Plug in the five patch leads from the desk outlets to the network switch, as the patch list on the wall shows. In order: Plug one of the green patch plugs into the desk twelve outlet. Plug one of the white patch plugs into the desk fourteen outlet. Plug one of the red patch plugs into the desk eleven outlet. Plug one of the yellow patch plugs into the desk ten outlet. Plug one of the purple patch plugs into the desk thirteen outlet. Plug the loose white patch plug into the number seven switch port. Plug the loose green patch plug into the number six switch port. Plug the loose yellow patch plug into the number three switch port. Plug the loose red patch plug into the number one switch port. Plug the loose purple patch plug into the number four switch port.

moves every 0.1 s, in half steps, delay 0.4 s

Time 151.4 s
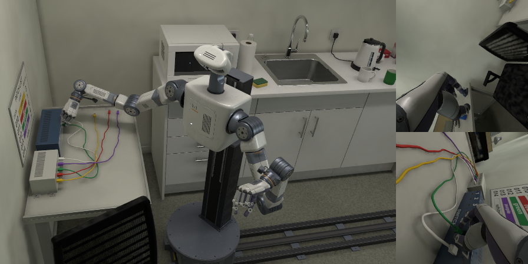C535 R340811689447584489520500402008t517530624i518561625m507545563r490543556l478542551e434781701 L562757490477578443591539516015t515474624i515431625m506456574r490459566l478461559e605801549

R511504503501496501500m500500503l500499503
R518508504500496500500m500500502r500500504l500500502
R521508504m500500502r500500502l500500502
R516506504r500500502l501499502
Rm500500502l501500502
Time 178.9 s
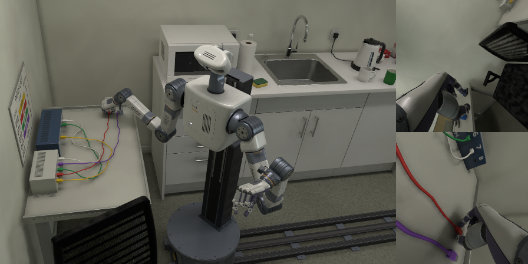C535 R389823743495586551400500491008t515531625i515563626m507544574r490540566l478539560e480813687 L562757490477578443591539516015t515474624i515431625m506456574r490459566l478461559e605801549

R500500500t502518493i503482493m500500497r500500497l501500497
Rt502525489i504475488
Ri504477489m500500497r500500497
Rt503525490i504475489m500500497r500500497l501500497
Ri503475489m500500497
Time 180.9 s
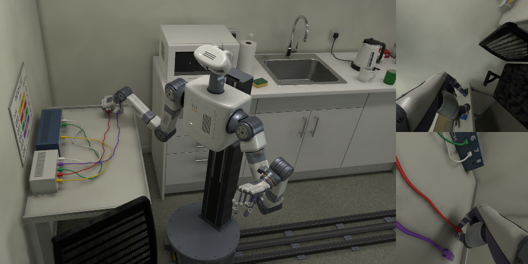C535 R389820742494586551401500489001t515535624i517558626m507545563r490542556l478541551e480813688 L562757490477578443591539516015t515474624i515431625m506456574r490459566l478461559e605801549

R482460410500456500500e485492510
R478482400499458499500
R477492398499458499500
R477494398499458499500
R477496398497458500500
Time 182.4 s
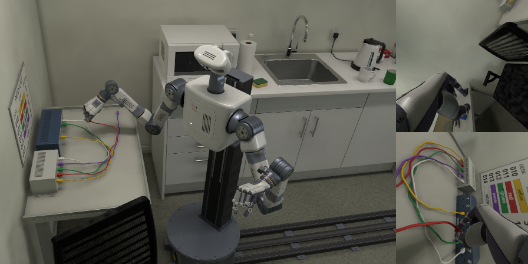C535 R375796678454586520461501408002t516535625i517558626m507545562r490543556l478542551e464806694 L562757490477578443591539516015t515474624i515431625m506456574r490459566l478461559e605801549

R467516408500458500500e452482472
R458540423500456500500e457482475
R454564449499462501500e470486482
R455574472497470500500e480490486
R460564489499482501500
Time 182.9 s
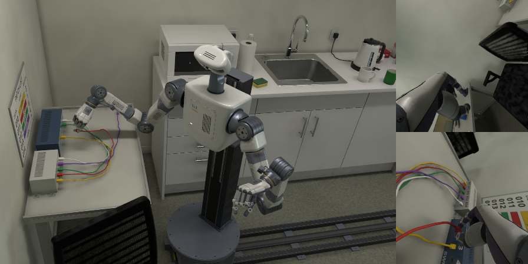C535 R368795652450586502496500400002t516535625i517558626m507545562r490543556l478542551e453802691 L562757490477578443591539516015t515474624i515431625m506456574r490459566l478461559e605801549

R467542493
R479520496500498500500
hold
hold
hold
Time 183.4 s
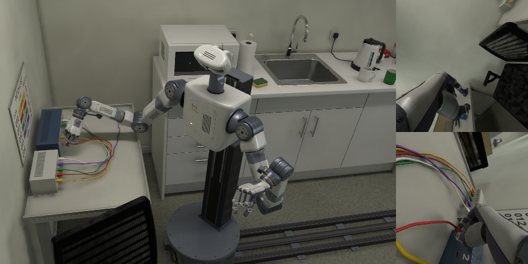C535 R357810642451586488522499402002t517535625i517558626m507545562r490543556l478542551e445798686 L562757490477578443591539516015t515474624i515431625m506456574r490459566l478461559e605801549

R500500500
hold
hold
hold
hold
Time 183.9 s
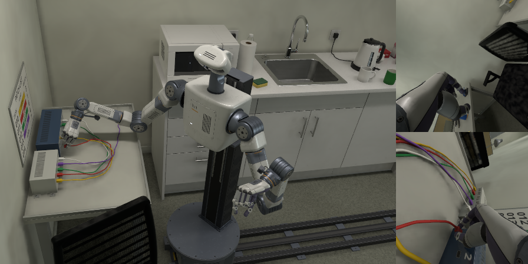C535 R355811642451586488522499402002t517535625i517558626m507545562r490543556l478542551e443797685 L562757490477578443591539516015t515474624i515431625m506456574r490459566l478461559e605801549

R499500501499500501500
R496500501
R494500503497500503500
R494498500
R494500500
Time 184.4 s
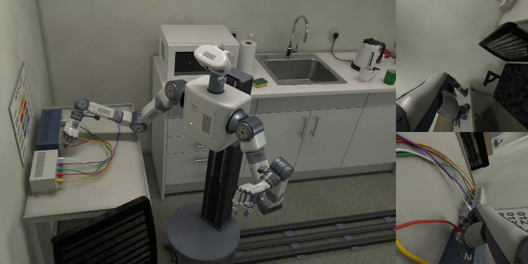C535 R355811642451586488522499402002t517535625i517558626m507545562r490543556l478542551e443797685 L562757490477578443591539516015t515474624i515431625m506456574r490459566l478461559e605801549

R493500499
R493500499
R493500499
R493500499
R492498500
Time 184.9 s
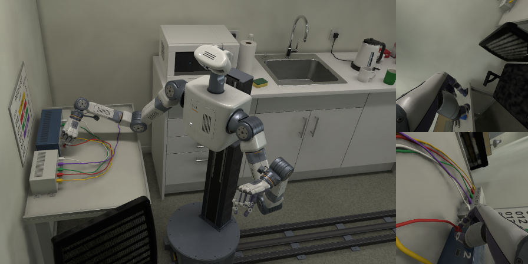C535 R354811642450585487522498403002t517535625i517558626m507545562r490543556l478542551e443797685 L562757490477578443591539516015t515474624i515431625m506456574r490459566l478461559e605801549

R489498500
R486500500
R484502499
R500502500500500500500
hold
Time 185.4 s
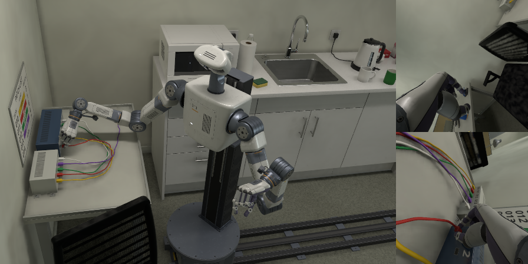C535 R352811642450586487522498403002t518535625i518558626m507545562r490543556l478542551e442796685 L562757490477578443591539516015t515474624i515431625m506456574r490459566l478461559e605801549

hold
hold
hold
hold
Rt504519493i502481492
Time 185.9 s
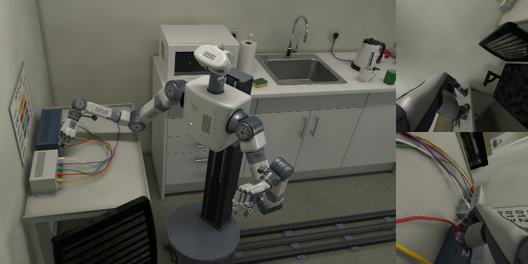C535 R351811641450586487523498403002t517535625i517558626m507545562r490543556l478542551e441796685 L562757490477578443591539516015t515474624i515431625m506456574r490459566l478461559e605801549

R500500500501502501500t501507498i500493498
R499500501t500499500i500501500
Rt500497500i500503500
Rt500495500i500505500
Rt499493499i498506499m500499505r500498503l501498503
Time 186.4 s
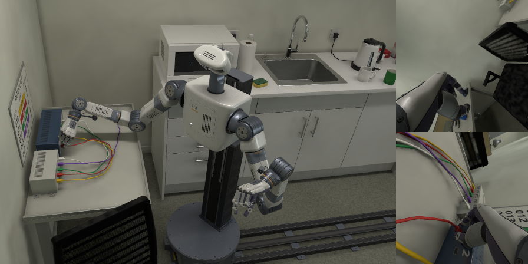C535 R351811641450586487523498403002t517535625i518559626m507545562r490543556l478542551e441796685 L562757490477578443591539516015t515474624i515431625m506456574r490459566l478461559e605801549

R500500500t499495500m500499506r500499503l500499503
Ri498502500m500500506r500498507l500499504
R503500500t499500500i499500500m500501504r500500504l500499502
R508502500501498499500m500501504r500500504l501498504
R516506501m500500502r500500502
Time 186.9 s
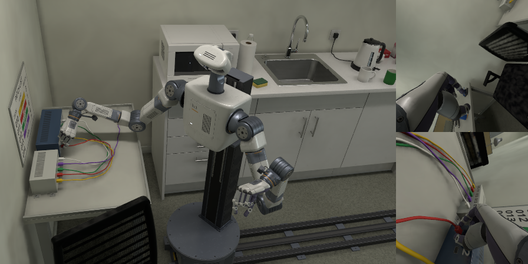C535 R351811642449585488522499402009t517530625i517564626m507545563r490543557l478542551e441796685 L562757490477578443591539516015t515474624i515431625m506456574r490459566l478461559e605801549

R521508501m499500502r500500502l501499503
R521508501501500501500m499500502r500500502
R513504501r500500501l500500502
Rr500499501
R500500500m500499501
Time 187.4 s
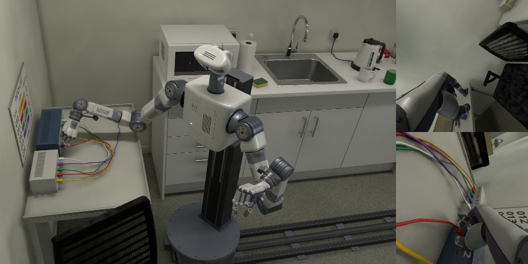C535 R353812642450586488523499403013t515528624i515566625m507545571r490541564l479539558e442796685 L562757490477578443591539516015t515474624i515431625m506456574r490459566l478461559e605801549

Rr500499501
Rm500499501
Rt499505500i500495500
Rm500500501
Ri501494500
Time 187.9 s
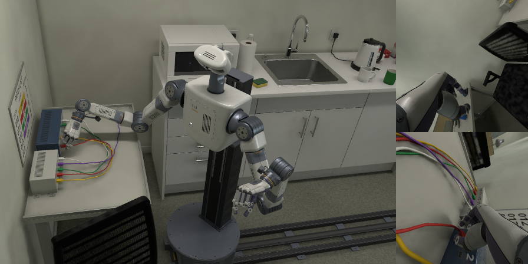C535 R355813642449585488523500403012t515528624i515566626m506544573r490540566l478539560e445798686 L562757490477578443591539516015t515474624i515431625m506456574r490459566l478461559e605801549

Rt500504500i500494500
Rt501504500i501494500
Rt500504500i500494500
Rt500504500i501494500
Rt500501500i501495500
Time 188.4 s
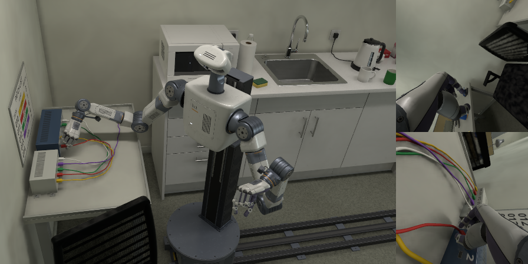C535 R356813642449585488523500403005t515533624i516561626m506543574r490540566l478539560e445798686 L562757490477578443591539516015t515474624i515431625m506456574r490459566l478461559e605801549

Rt501509497i502490496m500500499r500500499l501501499
Rt502517494i503483493m500500497r500500497l501500497
Rt502520493i503481492
Rm500500497r500500497l501500497
Rm500500497r500500497l501500497
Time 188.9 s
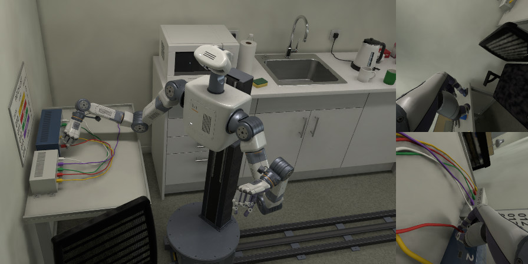C535 R356813642449585488523500403000t515535625i516554626m506543574r490540566l478539560e445798686 L562757490477578443591539516015t515474624i515431625m506456574r490459566l478461559e605801549

R497500497m500500497
R491500497m500500497r500500497l500500498
R484500496m500500497r500500497l500500498
R479498496t501521492i502480491m500500497l500500498
R475498497t501523491i502477489m500500497r500501497l500501498
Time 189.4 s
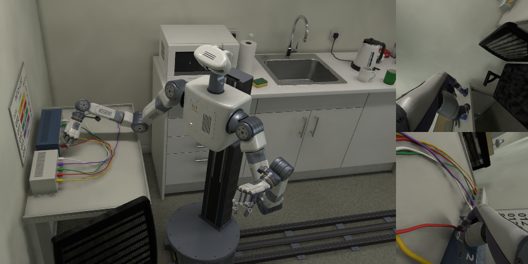C535 R355813642449585488522500403000t516537624i518553626m506544570r490540562l479539555e445798686 L562757490477578443591539516015t515474624i515431625m506456574r490459566l478461559e605801549

R472498497t501524490m500500497
R473500496
R477498497m500501498r500501499l500501499
hold
R483500497
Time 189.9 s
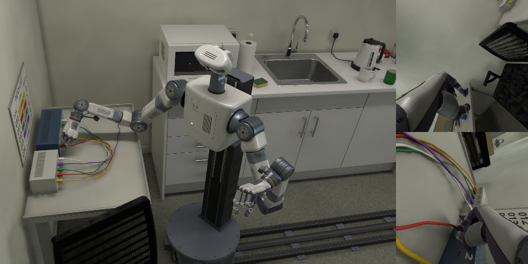C535 R353813642450586488523500403000t517537624i518553626m506544565r490540558l479540552e443797685 L562757490476578443591539516015t515474624i515431625m506456574r490459566l478461559e605801549

R490500499r499501499l500501499
R500500500
R507498501
R508498500
R508498500
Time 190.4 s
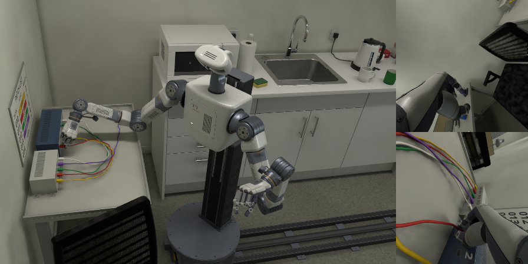C535 R353813641450586488523500403000t518538624i519553626m506545563r490541557l478541551e442796685 L562757490476578443591539516015t515474624i515431625m506456574r490459566l478461559e605801549

R506498500
hold
hold
R503498500500500500500
hold
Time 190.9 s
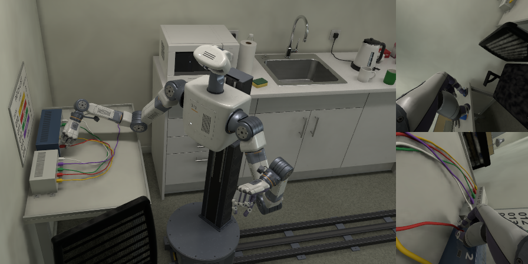C535 R354813642449585488522500403000t517538624i518553626m506545563r490542556l478542551e443797686 L562757490477578443591538516015t515474624i515431625m506456574r490459566l478461559e605801549

R503498500
hold
Rt501521491i503478489r500501500l500500501
Rt500511496i501490495m500499504r500500502
R506498500t499495500i499506499m500500507r500499506l501498505
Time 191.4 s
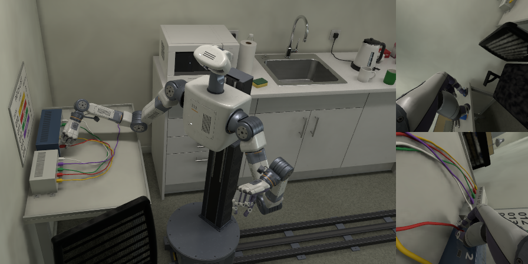C535 R354813642449585489522500403000t517538624i518553626m506545563r490542556l478542551e444797686 L562757490477578443591539516015t515474624i515431625m506456574r490459566l478461559e605801549

Rt499488500i498514499m500499506r500498509l501497508
Rt500487500i498515499
Rt500490500i498511500m500498504
Rt500496500m500499504r500500502
Ri500500501
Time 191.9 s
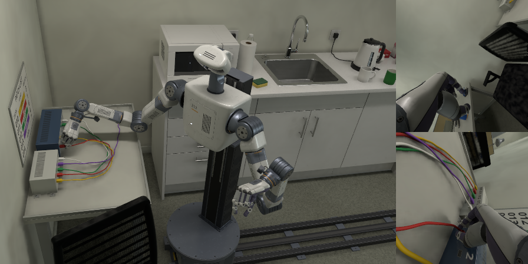C535 R354813642449585489522500403000t515536624i517556625m506544568r490541560l478540554e444797686 L562757490477578443591539516015t515474624i515431625m506456574r490459566l478461559e605801549

hold
Rm500501501
R501492501m500501501
R507474501
R516450504500504500500
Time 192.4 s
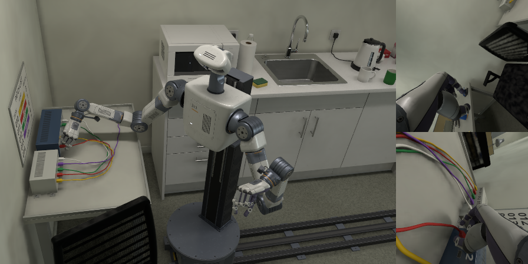C535 R354813642449585488522500403016t515525624i515569625m506542573r490540566l478539559e444798686 L562757490477578443591539516015t515474624i515431625m506456574r490459566l478461559e605801549

R531428505499514499500
R545422517499524499500
R555432538500534500500e533518515
R554454562501538499500e544522518
R550480580501540499500e554526522
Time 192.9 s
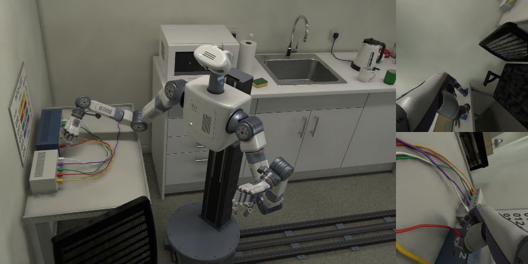C535 R356808642449585489522500402016t515525624i515568626m506543574r490540566l478539559e444797687 L562757490477578443591539516015t515474624i515431625m506456574r490459566l478461559e605801549

R543498593500540500500e561526524
R540508599500540500500e565526522
R540510599500540500500e562522516
R539510597501540499500
R539510597501542499500
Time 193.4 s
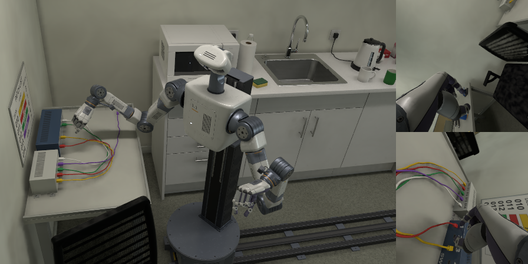C535 R369794656448585505491500400016t515525624i515568626m506543574r490540566l478539559e452801691 L562757490477578443591539516015t515474624i515431625m506456574r490459566l478461559e605801549

R538510599501542499500
R538510599500540500500e551514502
R538510599500540500500e547512498
R539510597501540499500e544510498
R539510597501540499500
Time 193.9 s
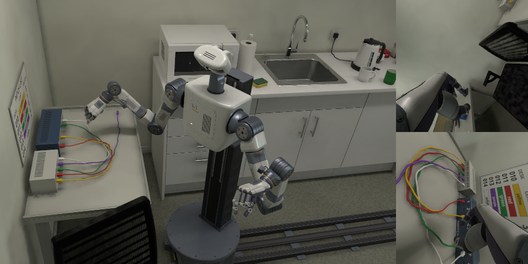C535 R379796681453586522457500410016t515525624i515568626m506543574r490540566l478539559e468807696 L562757490477578443591539516015t515474624i515431625m506456574r490459566l478461559e605801549

R536510597501540499500
R536510600500540500500
R538510599500540500500
R538510599501542499500e521504498
R535516596501540499500e517504494
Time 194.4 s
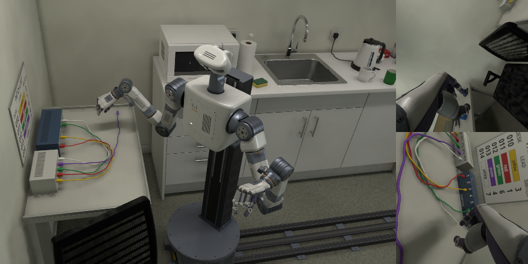C535 R390798706464586536429500430016t515525624i515568626m506543574r490540566l478539559e480810696 L562757490477578443591539516015t515474624i515431625m506456574r490459566l478461559e605801549

R532528593500540500500e518506490
R526546582501540501500e521510481
R517566562503538500500e518514467
R507572541501530499500e512514459
R502562521501520499500e508510466
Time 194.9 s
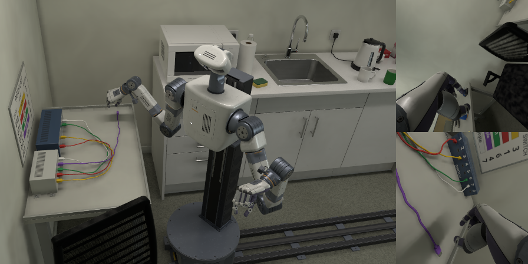C535 R399802732479586546409500458016t515525624i515568626m506543574r490540566l478539559e486810696 L562757490477578443591539516015t515474624i515431625m506456574r490459566l478461559e605801549

R497542509
R499520501501504501500
R500506500
R500500500500500500500
hold
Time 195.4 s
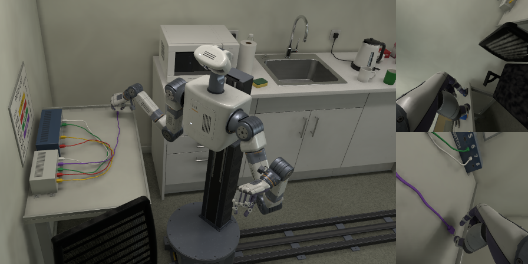C535 R403816744492586551401500483016t515525624i515568626m506543574r490540566l478539559e490813690 L562757490477578443591539516015t515474624i515431625m506456574r490459566l478461559e605801549

hold
R497508500
R494518500
R496522499
R500520500
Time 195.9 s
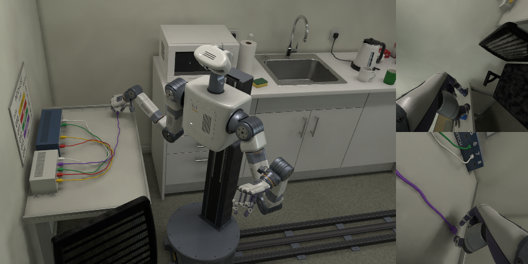C535 R403818744492586551401500484016t515525624i515568626m506543574r490540566l478539559e491813688 L562757490477578443591539516015t515474624i515431625m506456574r490459566l478461559e605801549

R500514500
hold
hold
hold
hold
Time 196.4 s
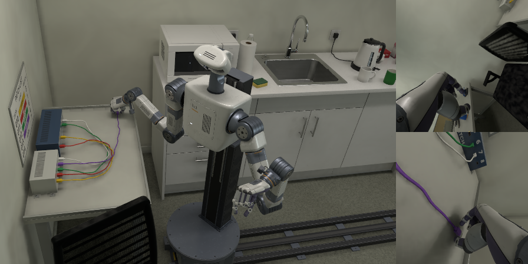C535 R402822744492586551401500484016t515525624i515568626m506543574r490540566l478539559e491814687 L562757490477578443591539516015t515474624i515431625m506456574r490459566l478461559e605801549

Rt500502501i500496500
Rt500504501i500494500
Rt500504500i500494500
Rt500506500i500494500
Rt500506500i500494500
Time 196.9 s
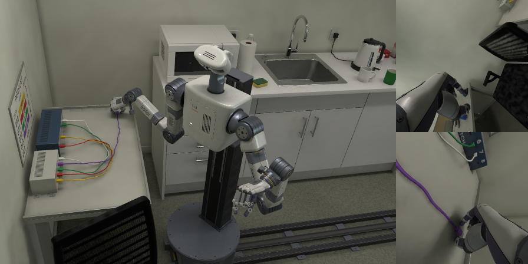C535 R402822744492586551401500484016t515525624i515568626m506543574r490540566l478539559e491814687 L562757490477578443591539516015t515474624i515431625m506456574r490459566l478461559e605801549

Ri501494500
Rt500505500i501493500
Rt500507498i501492498
Rt502516494i503484493m500500497r500500497l501501498
Rt503525490i505476488
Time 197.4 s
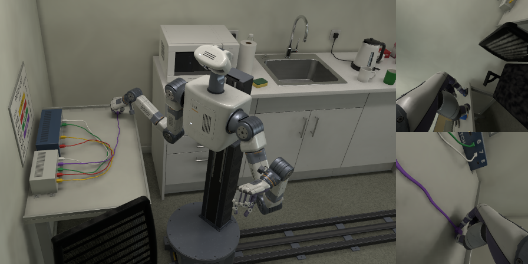C535 R402822744492586551401500484005t515532625i515560626m506543574r490540566l478539559e491814687 L562757490477578443591539516015t515474624i515431625m506456574r490459566l478461559e605801549

Rt503525490m500500497r500500497l501501497
Rt503525490i505476489m500500497r500500497
R500498500i505476489m500500497l500500498
R501484499500496500500m500500497r500500497l500500498
R501464496500494500500m500500497r500500497l500500498
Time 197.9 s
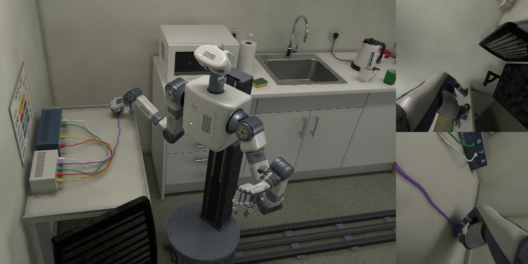C535 R402822744492586551401500484002t515534624i516557625m506543572r490540564l479540557e491814687 L562757490477578443591539516015t515474624i515431625m506456574r490459566l478461559e605801549

R503438491500482500500
R503420486500470500500m500500497r500501497l500501498e491484550
R498416476499462499500
R488420463499460499500m500500497l500501498
R476438451499462499500
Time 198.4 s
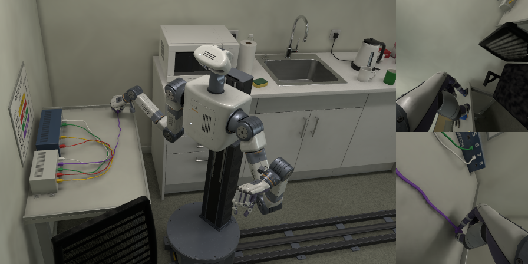C535 R402818744490586551402500481002t515534624i516557625m506544567r490540560l479540554e491813689 L562757490477578443591539516015t515474624i515431625m506456574r490459566l478461559e605801549

R464458437499460501500m500501498r500501499l500501499
R457478427499460501500
R454490424500460500500e468492507
R451494424499460499500r500501499e462492505
R451494424497460500500
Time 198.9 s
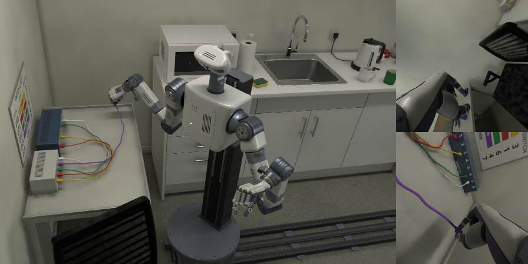C535 R399800735475586545413501451002t515534624i516557625m506544564r490541557l478541552e487808701 L562757490477578443591539516015t515474624i515431625m506456574r490459566l478461559e605801549

R451494427497460500500
R453494425499460501500
R451494424500460500500
R451496424500460500500
R450494425499460501500e445482499
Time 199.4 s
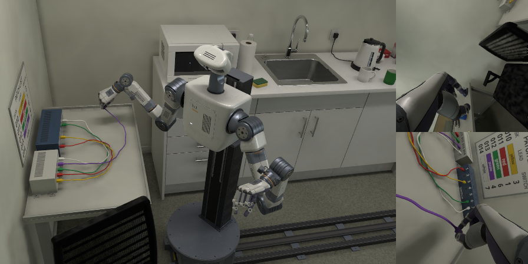C535 R386797715461586533435500424002t515534624i516557625m506545563r490543556l478542551e479806704 L562757490477578443591539516015t515474624i515431625m506456574r490459566l478461559e605801549

R451494427497460500500e443480495
R450494425497460500500e441476495
R450494425500460500500e441472498
R448502427499460501500
R447510431499460501500
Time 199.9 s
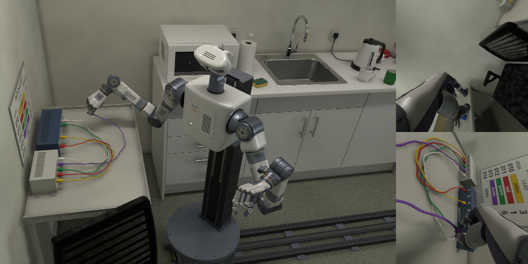C535 R374795696452586518465500406002t515534624i516557625m506545563r490543556l478542551e467801706 L562757490477578443591539516015t515474624i515431625m506456574r490459566l478461559e605801549

R446530441499460501500
R446550458500460500500
R452564475500466500500
R457568486499476501500
R466554492499486501500
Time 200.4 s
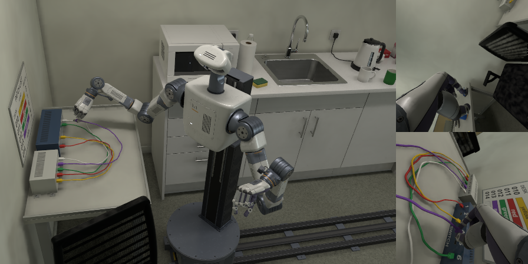C535 R361796677449586500500499400002t515534624i516557625m506545563r490543556l478542551e452795705 L562757490477578443591539516015t515474624i515431625m506456574r490459566l478461559e605801549

R472532495
R483512497
hold
hold
hold
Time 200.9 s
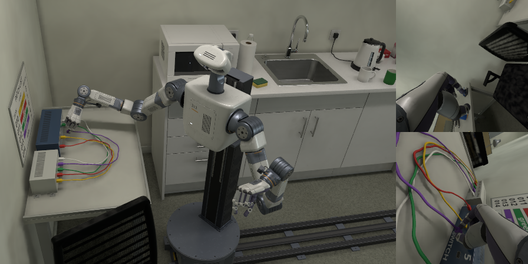C535 R350811671451586488522499402002t515534624i516557625m506545563r490543556l478542551e443789702 L562757490477578443591539516015t515474624i515431625m506456574r490459566l478461559e605801549

R496500499501500499500
R491500497504498499500
R491498497
R494498497
R494500497
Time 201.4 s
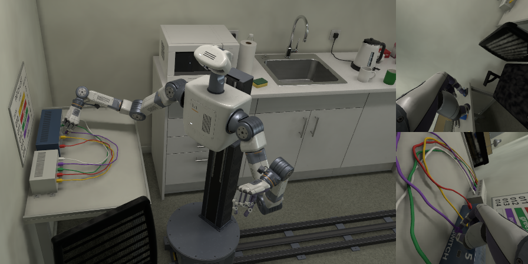C535 R348812671451586488522499402002t515534624i516557625m506545563r490543556l478542551e441788701 L562757490477578443591539516015t515474624i515431625m506456574r490459566l478461559e605801549

R493500499
R492500500
R492500500
R490500499
R490500499
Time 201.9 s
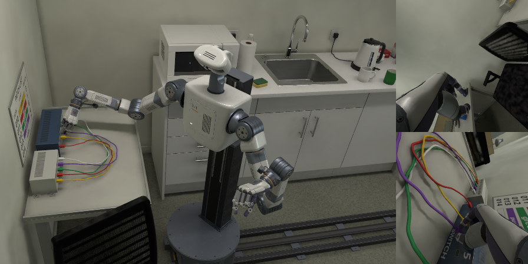C535 R346811671451587489523501403002t515534624i516557625m506545563r490543556l478542551e439787700 L562757490477578443591539516015t515474624i515431625m506456574r490459566l478461559e605801549

R487500499
R486500500
R487500502
R500502500
hold
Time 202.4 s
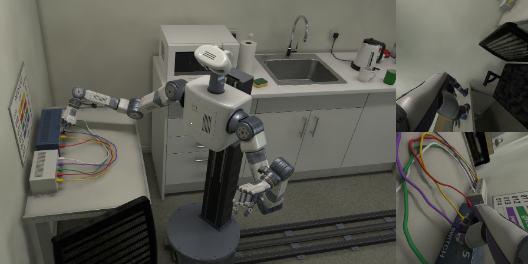C535 R345811670451587489523500403002t515534624i516557625m506545563r490543556l478542551e437786700 L562757490477578443591539516015t515474624i515431625m506456574r490459566l478461559e605801549

R500502500
hold
hold
hold
Rt502516495i503484494
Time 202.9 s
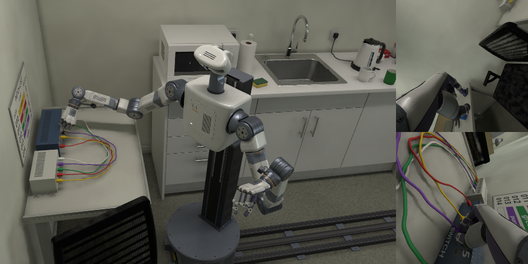C535 R344812670451587489523501403002t516534624i516557625m506545563r490543556l478542551e437785699 L562757490477578443591539516015t515474624i515431625m506456574r490459566l478461559e605801549

R501500501t501504499i501496499
R509502503499500501500t500498500i500501500
R514504503t500496500i499503500
R520506503499500501500t500494499i499507499m500500501r500500501l500500501
R518506504t500494500i499508499m500498504r500500503l501498503
